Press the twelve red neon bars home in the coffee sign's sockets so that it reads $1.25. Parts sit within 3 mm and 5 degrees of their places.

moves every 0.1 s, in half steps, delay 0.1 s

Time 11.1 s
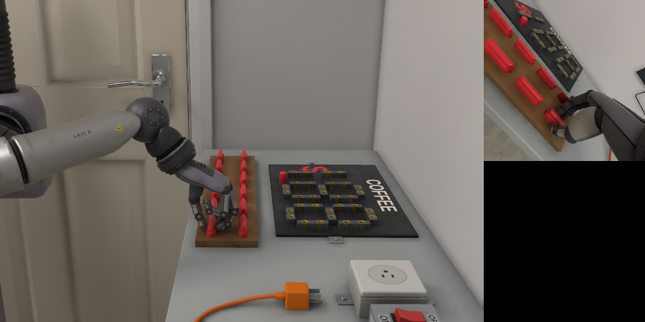C519 R488604471500600500600500499014t513526605i520553605m505553606r491534555e401572434

Rt500503500i500495500m500494500
Rt500505498i500498499m500498498
Rt501513495i499495498m500495497r500500498
Rt502521492i498492497m499492496
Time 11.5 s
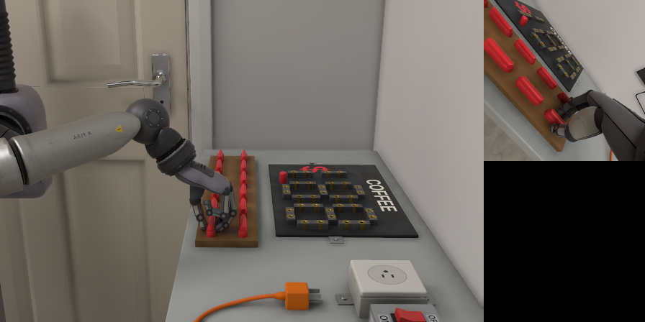C519 R488604471500600500600500499011t513527605i520550606m505550606r491534555e401572434

R500496502t502520492i498491497m499491496r500500498
R500484502i498490496m499490495r500500498
R502468502r500500498
R509448507r500500498
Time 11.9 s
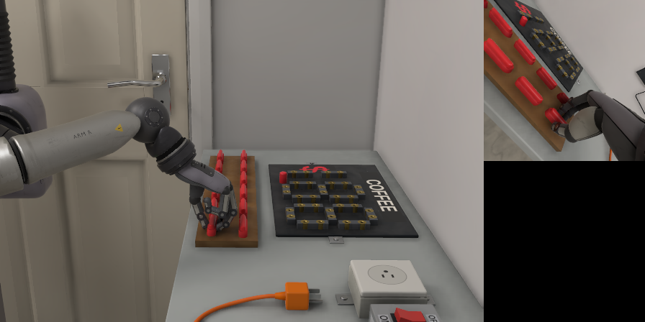C519 R488603471500600500600500499009t513529604i519550605m504550605r491534552e401572434

R523438514r500500498
R550446525500500498500
R576464538r500501498
R596482546
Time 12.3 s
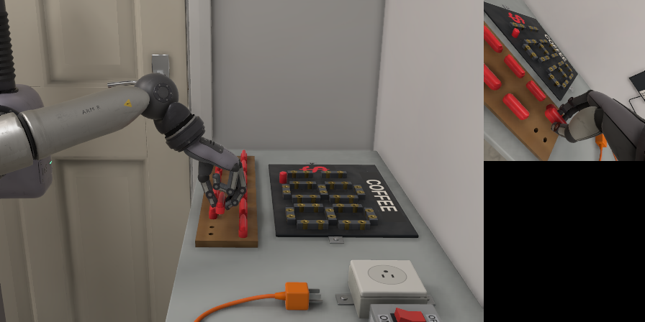C519 R494594474500600500600500499009t513529604i519550605m504550605r491534550e404565436

R603492551500500496500e586444561
R603498551r500501498e586462563
R600502548
R584512541
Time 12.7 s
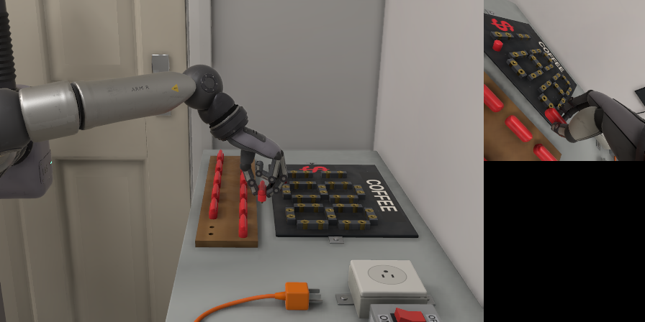C519 R511593482501600500600499499009t513529604i519550605m504550605r491536548e418554446

R565524533
R538534518
R517538510
R504528502500500498500
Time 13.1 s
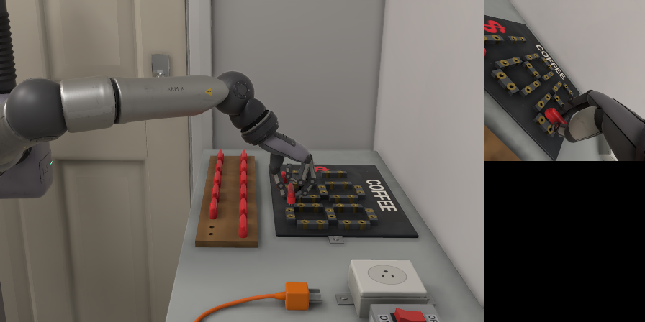C519 R522597487501600500600499499009t513529604i519550605m504550605r491536547e429552454

hold
hold
hold
hold
R496502502500494500500
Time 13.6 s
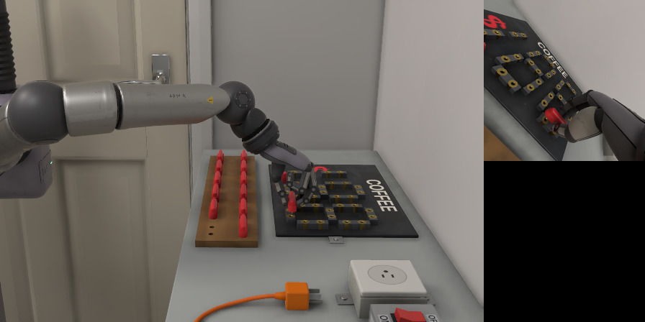C519 R522600487502600501600498499009t513529604i519550605m504550605r491536547e429553454

R494508501500492500500
R496518502500492500500
R498524500
R500520500
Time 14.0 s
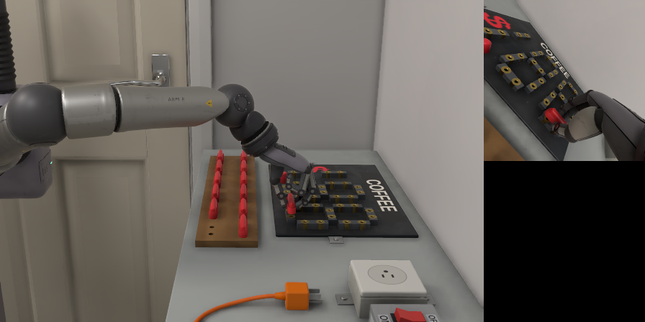C519 R522601487502600501600498503009t513529604i519550605m504550605r491536547e429554454

Rt501519493m500491497
hold
hold
R500516500t502527488i498486495m500487494
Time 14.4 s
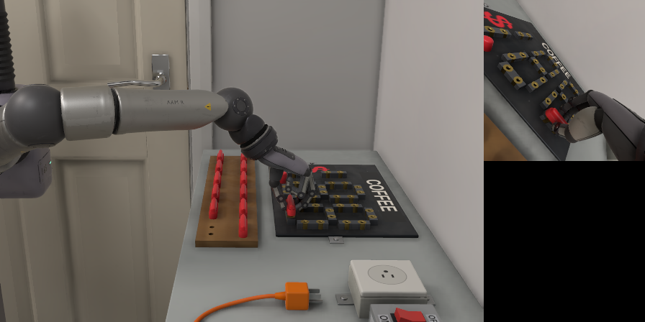C519 R522602487503600501600497504008t512529604i519550605m504550605r491536547e429554453

R500520500t503529486i498485494m500486493
R502528500t503530485i498484493
R502536500
R502536500t504530485i497485494m499486493
R502526502
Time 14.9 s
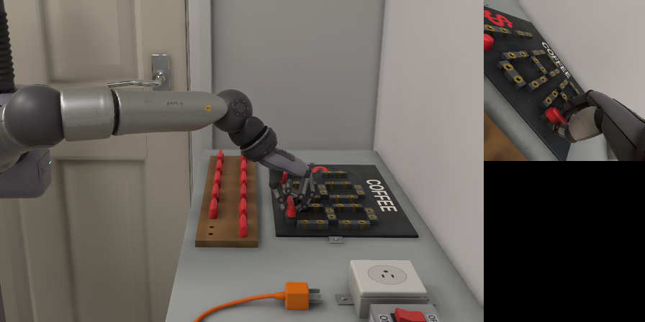C519 R522603487503600501600497504008t512529604i520550605m505549605r491536547e429555453

R500510500
R500498500
R500496498
hold
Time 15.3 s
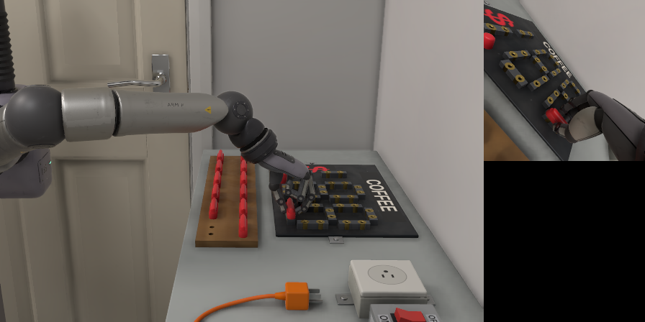C519 R522603487503600501600497504008t511529604i518550605m502549605r491536547e429555453

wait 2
Rt502516494i500492497m502492496
R498500500t499500500i500499500m500499500
R498498500t500499500i500502500m499501500
R498492502t500498500i499503500m499503500
R498472502t500497500i499504500m499504500e498500500
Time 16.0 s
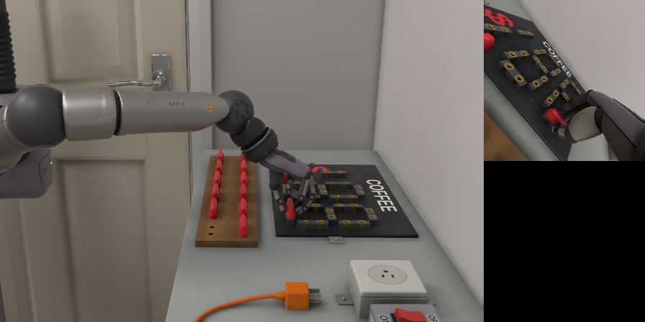C519 R522603487502600501600498504011t512527604i518551605m502550605r491536547e429554453

R494450501t500493500i500506500m500507500r500499502
R471448505t500494500i501504500m502505500r500499504
R443462506500502500500t501497500r500498505
R409478509i501501500m503501500r500499505
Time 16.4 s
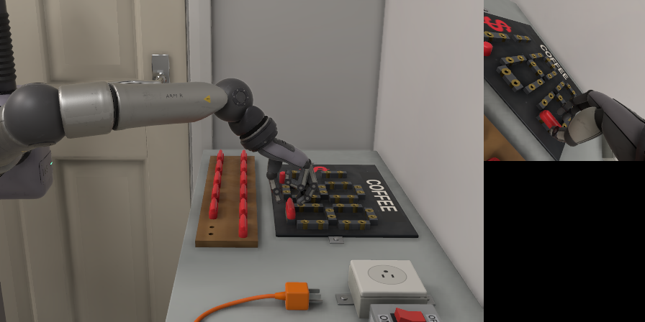C519 R520597487502600501600498504023t512521604i518557605m502557605r491535549e428553453

R386490510500504502500i501501500r500499504
R374498513500504504500r500500503e425522444
R376504513500504504500
R398516512500504504500
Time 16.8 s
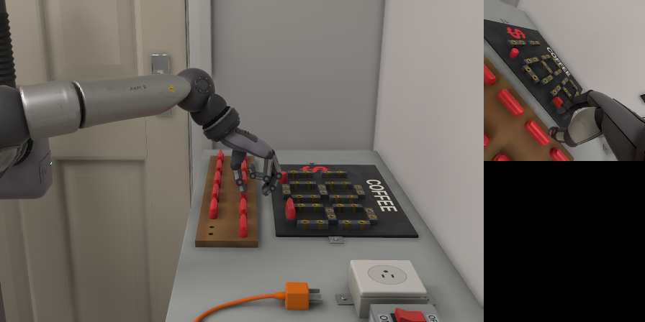C519 R503595488502600501600498502024t512521604i519558605m505558605r492534555e416554445

R425526508
R457528506
R481520504
R494510501
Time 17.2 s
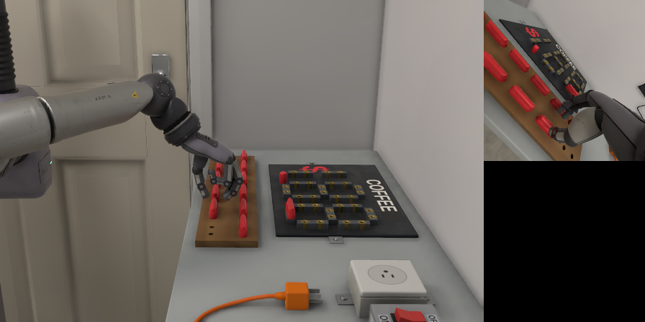C519 R489598489501600501600499500025t512521604i520558605m505558605r491534555e408559439

hold
hold
R500500502
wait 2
R502516502t500505500i500495500m500495500
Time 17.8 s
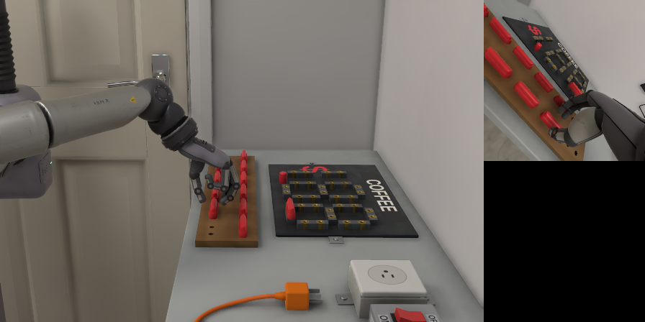C519 R488600489500600501600500500025t512521604i520558605m505558605r491534555e408560439

R502530500
R502530500t500505500i500495500m500495500
Rt500504500i500495500m500495500
Rt500504500i500495500m500495500
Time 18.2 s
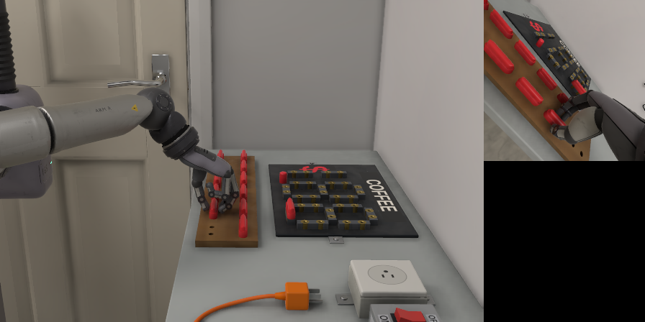C519 R488604489500600501600500500014t513526604i520553605m505553605r491534555e408561438

Rt500502500i500494500m500495500
Rt500504499i500498499m500498499
Rt501512496i499495498m500496497r500500498
Rt502519493i499493497m500493496
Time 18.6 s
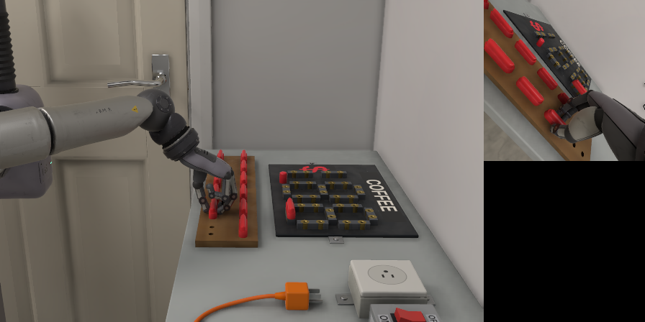C519 R488604489500600501600500500011t513526605i520550606m505550606r491534555e408561438

R500498502t502520492i498491496m500491495r500500497
R500484502i498490496
R502466502m499490496r500500498
R511446511r500500498
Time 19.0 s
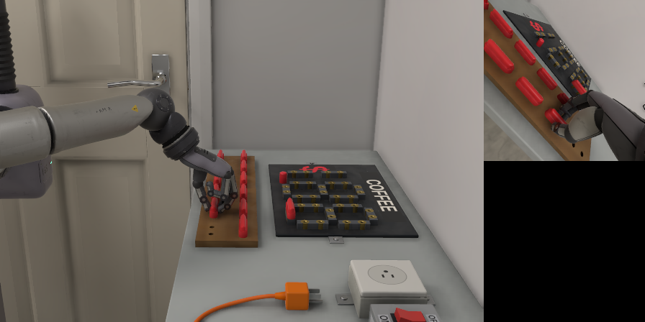C519 R489603489500600501600500500009t513529604i519550605m506550605r491534552e408561438

R526436523r500500498
R554446544498500498500
R578466562r500501498e570444562
R593484576498498498500
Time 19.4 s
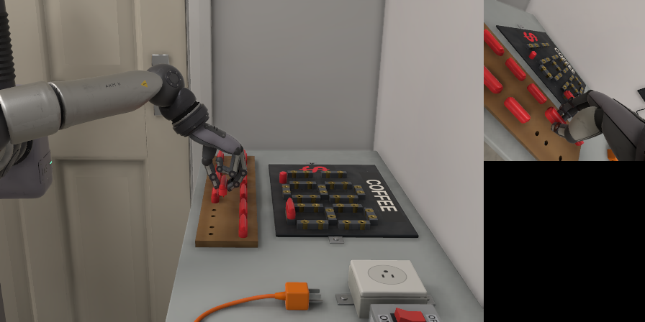C519 R494594493500600500600500500009t513528604i519550605m505550605r491534550e412554442

R598494581500498498500
R600498581500498496500r500501498
R596502578500498496500
R584512567500498496500
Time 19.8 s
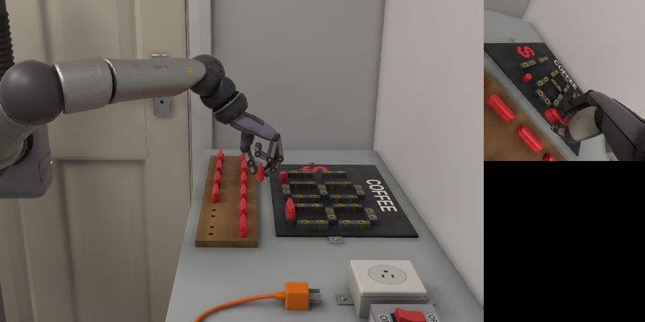C519 R511593506501600500600499501009t513528604i519550605m505550605r491535548e427547456

R565522553
R539534530e535518532
R517538514
R504528504
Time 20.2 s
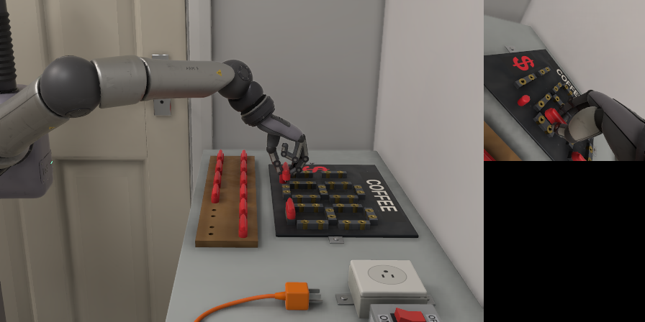C519 R522597515502600500600498502009t513528604i519550605m505550605r491536547e437547468

hold
R498504502
hold
hold
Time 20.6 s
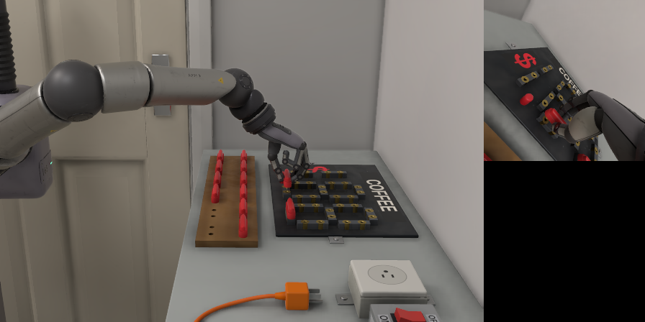C519 R522600515503600500600497502009t513528604i519550605m505550605r491536547e438548468

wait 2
R498500502500498500500
R498506502500496500500
R498516502
R498524502
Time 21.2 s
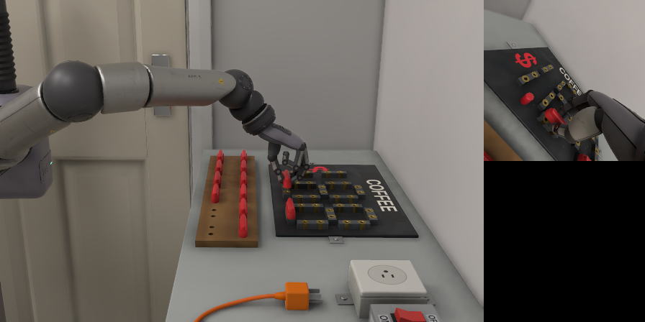C519 R522600515503600500600497503009t513528604i519550605m505550605r491536547e438549468

R498520502
hold
R500514500498500502500
hold
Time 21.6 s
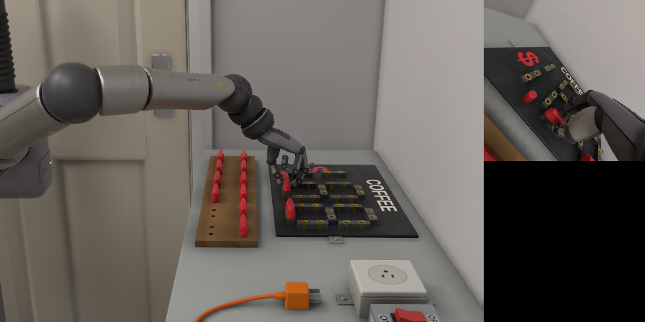C519 R522602515503600500600497503008t513529604i519550605m505549605r491536547e438549468

hold
R500516500t502522491i499488495m500489494r500501500
R500518500t503528487i498485494m499486492
R502526500t503529486m499485492
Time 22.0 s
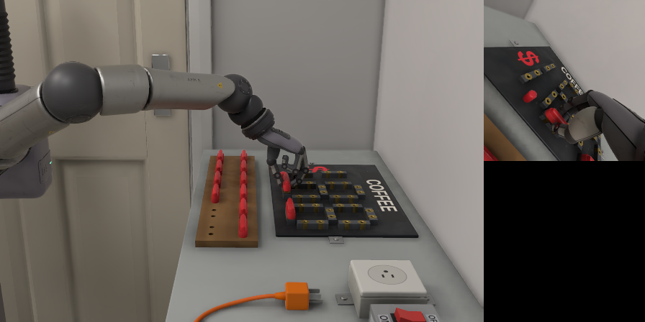C519 R522602515503600500600497503008t513529604i520549605m505549605r491536547e438549468

R502534500m500486493
R502532500
R502522500i497485494
R500510500t504530485
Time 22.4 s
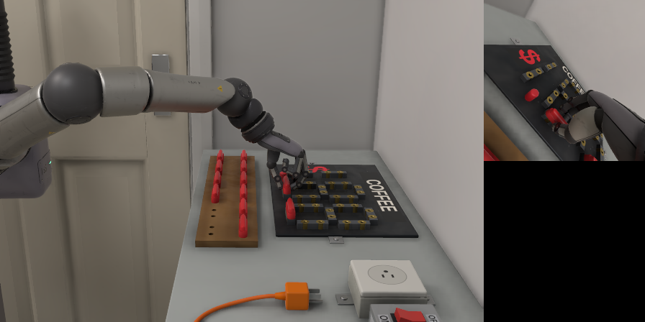C519 R522604515504600500600496504008t512529604i520549605m504549604r491537547e438550468

R500496500
R498494500
hold
hold
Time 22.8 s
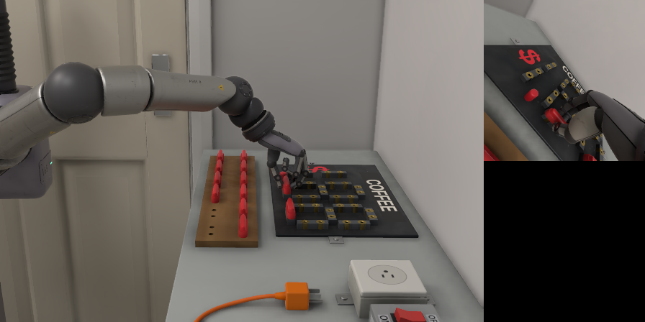C519 R522603515502600500600498503008t512529604i519550605m504549605r491537547e438549468

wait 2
R500498502t503523490i499488495m500489494
Rt501508498i500496499m500496499
Rt500499500i500501500m500501500
R498492504t500498500i499502500m500502500
R498472502t500498500i499503500m500503500
R494450501t500497500i500504500m500504500e492492495
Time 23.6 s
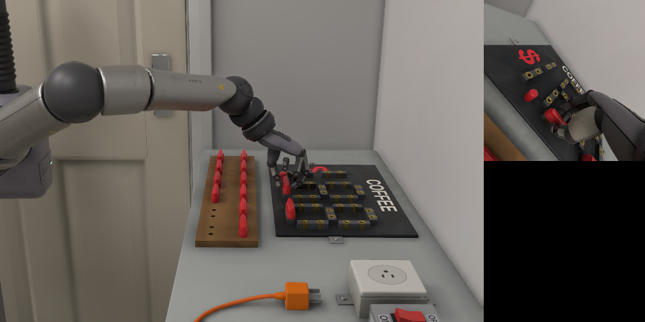C519 R522603515502600499600498503012t513526604i520551606m505551605r491537547e438549468

R470448497t500494500i500506500m500506500r500499504
R441462490t500495500r500498505
R408480480500502502500t500497500r500498506
R386492474502504502500i501501500r500499504
